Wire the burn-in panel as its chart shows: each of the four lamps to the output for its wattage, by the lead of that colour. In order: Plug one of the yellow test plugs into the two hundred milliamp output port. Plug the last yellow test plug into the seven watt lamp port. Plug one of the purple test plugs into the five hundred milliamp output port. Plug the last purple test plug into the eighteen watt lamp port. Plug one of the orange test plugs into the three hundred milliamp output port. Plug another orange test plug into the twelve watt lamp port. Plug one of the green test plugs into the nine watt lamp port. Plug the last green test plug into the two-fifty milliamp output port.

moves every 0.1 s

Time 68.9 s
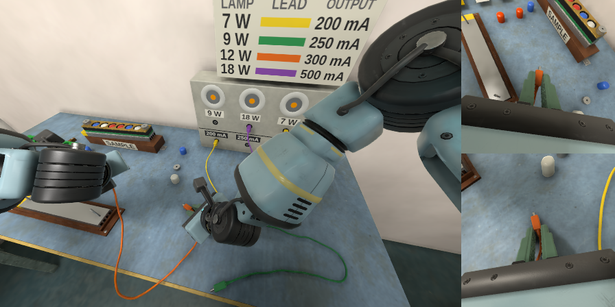C546 R475609302443570544561500579012e553512293 L421580314453569555576500565012e375520264 E500546

R500500501500504500500
R500500501500508500500
R500499502500514500500e494509502
R500498503500521500500e491515503
R501499504500528500500e487523504
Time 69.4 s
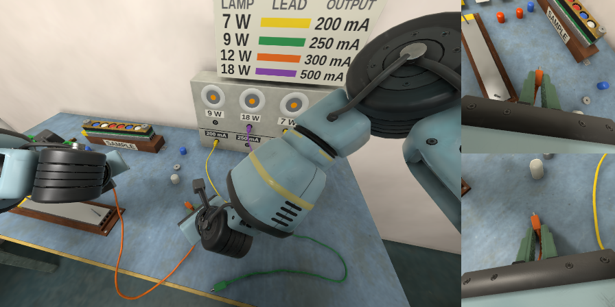C546 R475609303453570554576500565012e550515294 L421580314453569555576500565012e375520264 E500546

R501499504500532500500e484530504
R501500505500534500500e481536503
R501502505500533499500e483540502
R501502504501528499500e482535499
R501502503501523500500e485528497
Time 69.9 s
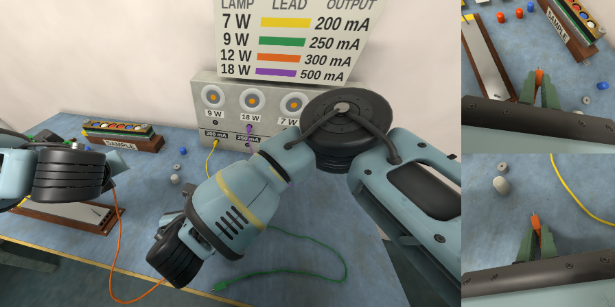C545 R476609305491570571599500513012e541533295 L421580314453569555576500565012e375520264 E500546

R501502502501516500500e491522498
R501501502500510500521
Re500509500
R500500501500501500500
hold
